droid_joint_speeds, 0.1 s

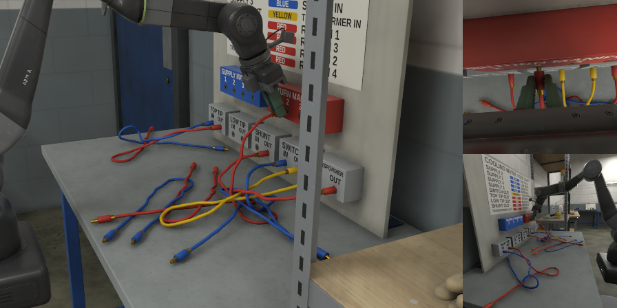R joints 6 34 63 4 56 -7, 699 -122 210, 45 0 -89, 0 -100 0, 13. Torso joints 366. Base. Camera 60 -1128 498, 44 84 -31, 89 -46 1

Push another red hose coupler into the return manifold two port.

[0.00, 0.07, -0.08, -0.01, -0.07, 0.00, 1.00, 0.000, 0.000, 0.000, 0.00]
